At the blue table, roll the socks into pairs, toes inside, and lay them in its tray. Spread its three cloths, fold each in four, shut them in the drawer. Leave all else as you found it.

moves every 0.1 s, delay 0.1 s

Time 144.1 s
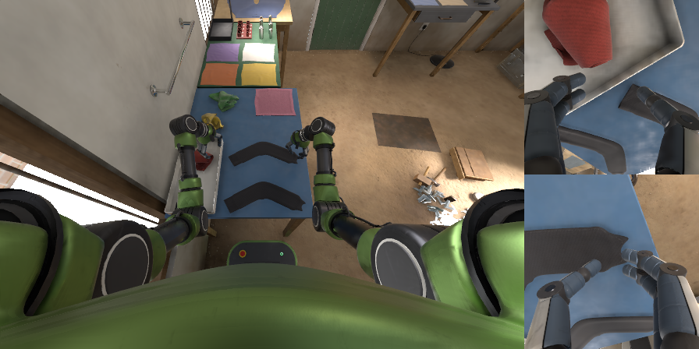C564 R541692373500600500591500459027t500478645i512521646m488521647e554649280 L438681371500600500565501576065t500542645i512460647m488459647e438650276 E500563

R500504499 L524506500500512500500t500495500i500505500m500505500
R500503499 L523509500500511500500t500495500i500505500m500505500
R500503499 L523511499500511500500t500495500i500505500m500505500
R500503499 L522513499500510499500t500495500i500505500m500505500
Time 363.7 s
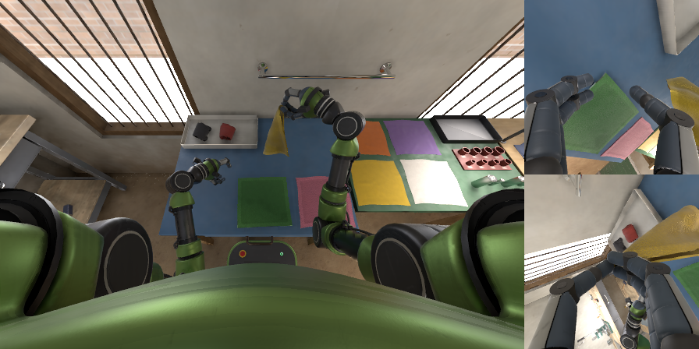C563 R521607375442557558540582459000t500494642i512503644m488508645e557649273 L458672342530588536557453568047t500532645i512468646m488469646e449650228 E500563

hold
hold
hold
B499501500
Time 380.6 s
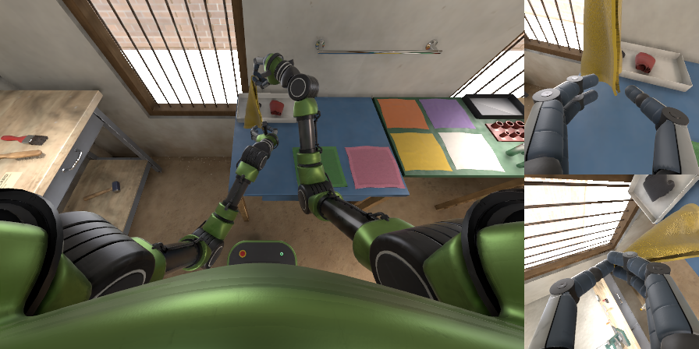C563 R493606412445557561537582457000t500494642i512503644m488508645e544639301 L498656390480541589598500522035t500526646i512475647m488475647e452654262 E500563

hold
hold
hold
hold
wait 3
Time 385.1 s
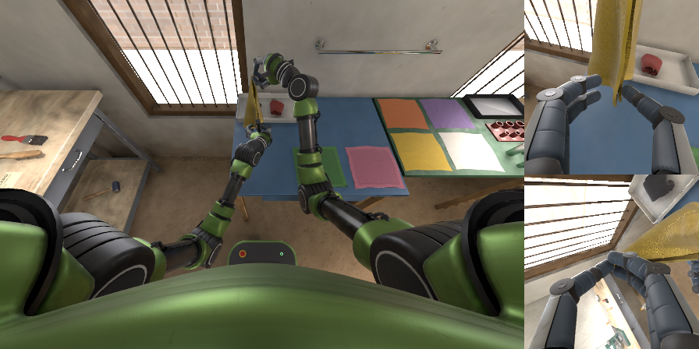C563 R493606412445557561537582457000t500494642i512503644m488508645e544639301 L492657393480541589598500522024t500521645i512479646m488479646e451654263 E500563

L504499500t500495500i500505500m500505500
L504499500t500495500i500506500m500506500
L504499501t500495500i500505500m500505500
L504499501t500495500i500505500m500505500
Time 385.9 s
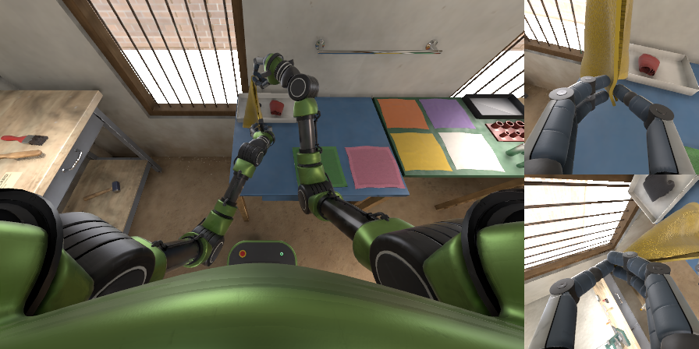C563 R493606412445557561537582457000t500494642i512503644m488508645e544639301 L495657394480541589598500522003t500510646i512490647m488490647e452653264 E500563

Lt500495500i500506500m500506500
Lt500494499i500507499m500507499
Lt500498499i500508499m500508499
Lt500492496i500507497m500507497
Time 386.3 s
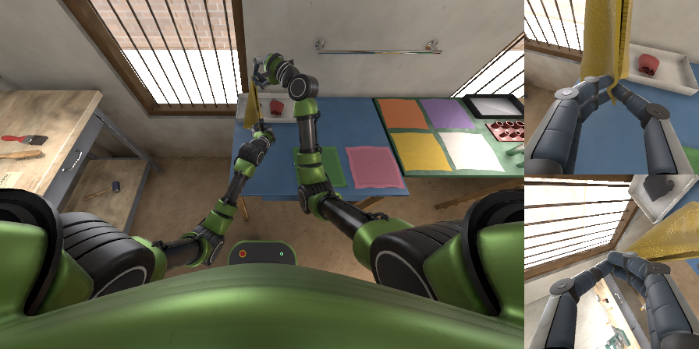C563 R493606412445557561537582457000t500494642i512503644m488508645e544639301 L495657394480541589598500522000t500508647i512493648m488493648e452653264 E500563

Lt500486494i500511495m500511495
Lt500481491i500513493m500513493
hold
Lt500483492
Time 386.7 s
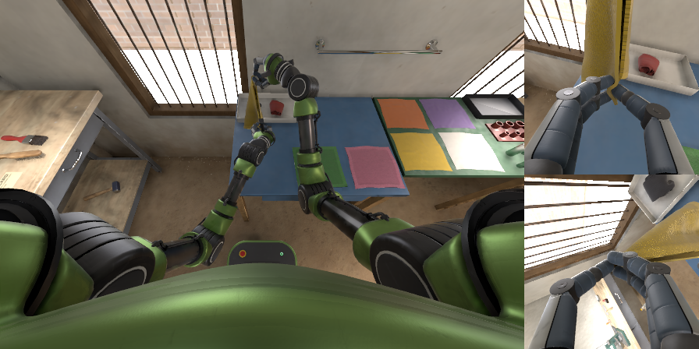C563 R493606412445557561537582457000t500494642i512503644m488508645e544639301 L495657394480541589598500522000t500508646i512495648m488495648e452653264 E500563

hold
hold
hold
hold
hold
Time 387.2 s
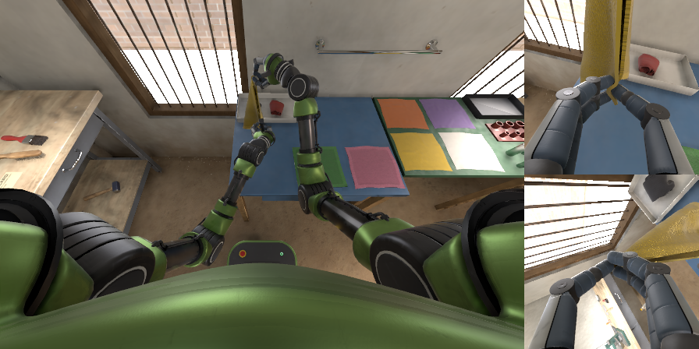C563 R493606412445557561537582457000t500494642i512503644m488508645e544639301 L495657394480541589598500522000t500508646i512495648m488495648e452653264 E500563

hold
hold
hold
hold
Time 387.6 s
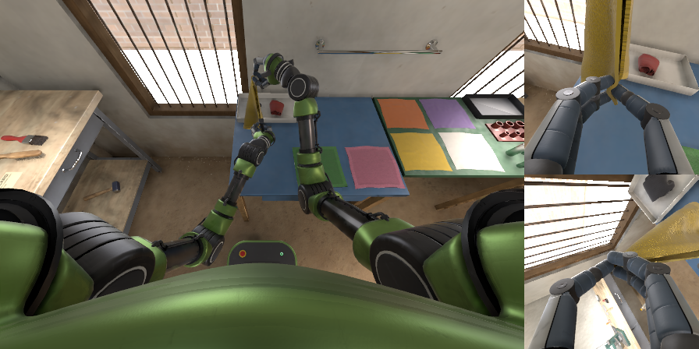C563 R493606412445557561537582457000t500494642i512503644m488508645e544639301 L495657394480541589598500522000t500508646i512495648m488495648e452653264 E500563

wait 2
R502498499 L498498499500501503500
R505497500500499499500 L496497500500503505500
R508497501 L494496501501504506500
R509497501 L494496502501505507500
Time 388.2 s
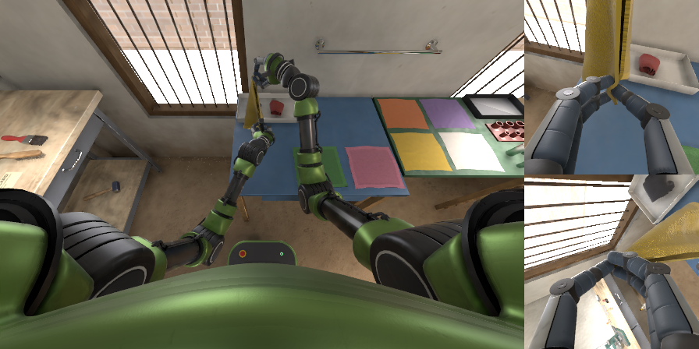C563 R493606412445557561538582457000t500494642i512503644m488508645e544638301 L495657394480540589598503520000t500507646i512495648m488495648e452653264 E500563

R509497501499499500500 L493496502500505508500
R510497501 L493495502500505508500
R510497501500499499500 L493494502500505508500
R511498501500499499500 L493494502500506509500
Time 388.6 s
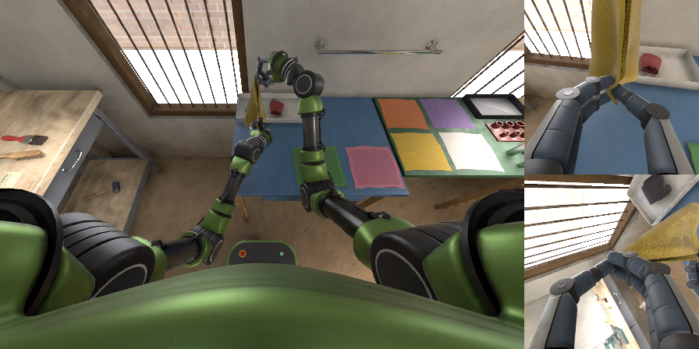C563 R496605413445558560539581457000t500494642i512503644m488508645e545638303 L492656395482538591598512514000t500507646i512495648m488495648e452653265 E500563

R511498500500498499500 L492494502500506509500
R511498501 L492494502500506510500
R511498501499499500500 L492493503500506510500
R511499501499499499500 L492492503500506510500
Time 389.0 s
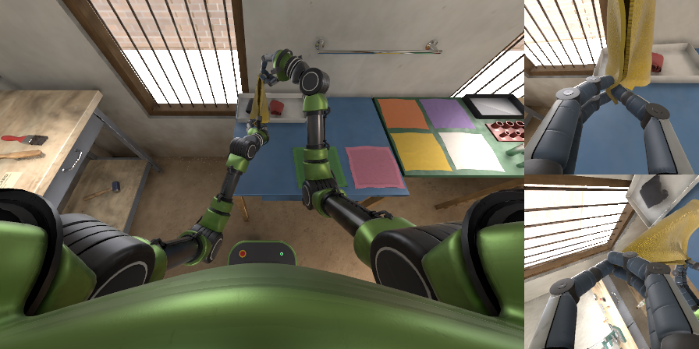C563 R500605413445559559540581457000t500494642i512503644m488508645e547637304 L490654396485537592597522507000t500507646i512495648m488495648e451653266 E500563

R512500501 L492492503501507510500
R512500501499498499500 L492492503501507511500
R512500500 L491492504500507511500
R512500500 L492492504500507511500
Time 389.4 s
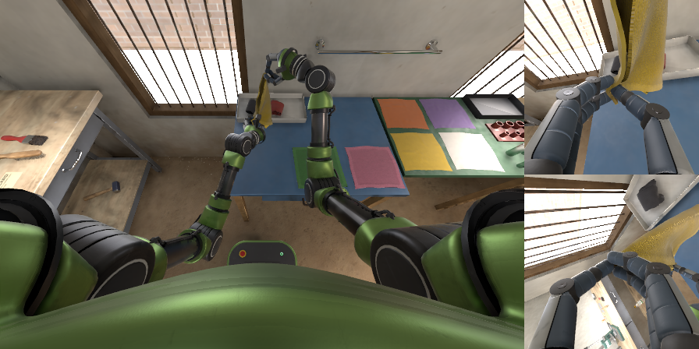C563 R504605414444560558541580457000t500494642i512503644m488508645e549636305 L487652398488534593594534500000t500507646i512495648m488495648e451653268 E500563

R512501501500499499500 L492492504500507511500
R512502501500498499500 L492492504500507512500
R512502501 L492491504500508512500
R512503500499498500500 L492491505500508512500
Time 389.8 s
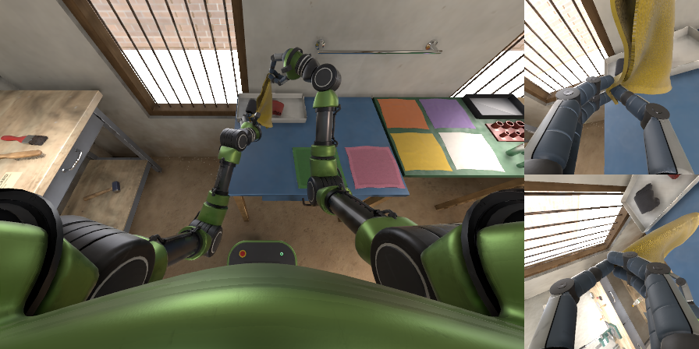C563 R508605415444561556543580457000t500494642i512503644m488508645e551636306 L484649399491533594588547492000t500507646i512495648m488495648e451652270 E500563

R512504500 L492491505500508512500
R511505500499498499500 L492491505500507512500
R511505500 L492491505500507512500
R511505500 L492491505500507512500
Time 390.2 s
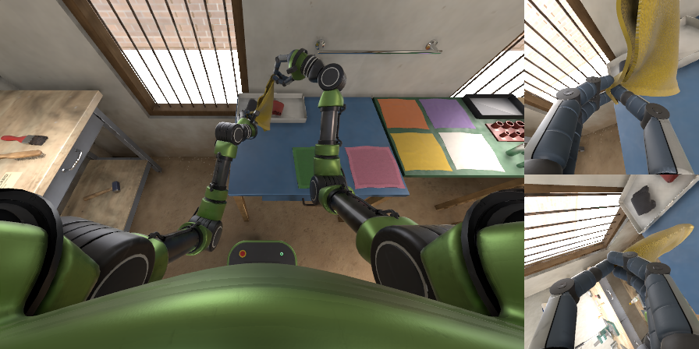C563 R513607415443561554544579457000t500494642i512503644m488508645e553636306 L482646401495532595579559484000t500507646i512495648m488495647e451651274 E500563

R511506500499499499500 L493491505500508512500
R510507500499498499500 L494491505500508512500
R510507500499498499500 L494492505500508512500
R510508500 L494491505501508512500
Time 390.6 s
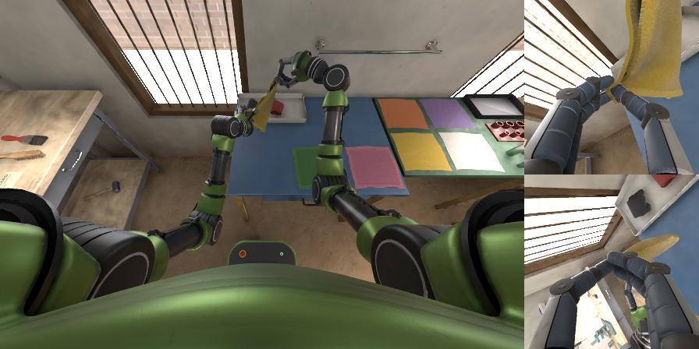C563 R517609416443563553546578457000t500494642i512503644m488508645e555635306 L479643403500532595568570477000t500507646i512495648m488495647e451650278 E500563

R510508500500498499500 L494491506501508512500
R509509499 L494492505500507512500
R509509499499498499500 L495492506500507512500
R509510499 L495492506500507512500
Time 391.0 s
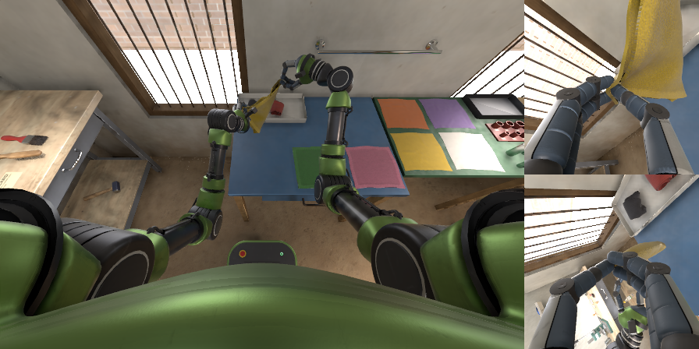C563 R523613415443563552547578458000t500494642i512503644m488508645e559636304 L481641405505531595554579471000t500507646i512495648m488495647e452649282 E500563

R508510500499499499500 L495492505500507512500
R507511499 L495492505500507512500
R507511499499498499500 L496493505500507511500
R507511499 L497493506500507511500
